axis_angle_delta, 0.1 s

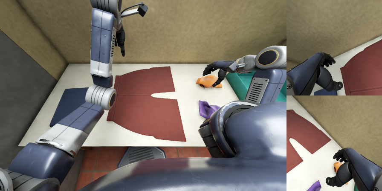R 359 -459 220, -1 1 -100, 100 -1 -1, 67, tips 15 6 124, 21 87 126, 4 90 125, -12 90 122, -27 92 108. L 571 -31 333, 0 0 -100, -100 2 0, 67, tips 15 -6 124, 21 -87 126, 4 -90 125, -12 -90 122, -28 -92 108. Base. Head -14 57. Camera 100 -20 614, 52 -13 -84, -25 -97 0

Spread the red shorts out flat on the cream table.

right position: 3.6 0.6 -0.3; rotation: -0.25 -0.29 -0.92 1.3; gripper: 5.5; thumb: 0.0 0.5 0.0; index: 0.0 -0.6 0.0; middle: 0.0 -0.8 0.0; ring: 0.0 -0.8 0.0; little: 0.0 -0.8 0.1
left position: 1.4 1.1 -1.9; rotation: 0.09 0.12 -0.99 0.9; gripper: 5.5; thumb: 0.0 -0.6 0.0; index: 0.0 0.6 0.0; middle: 0.0 0.8 0.0; ring: 0.0 0.8 0.0; little: 0.0 0.8 0.1
base: 0.0 0.0 0.0
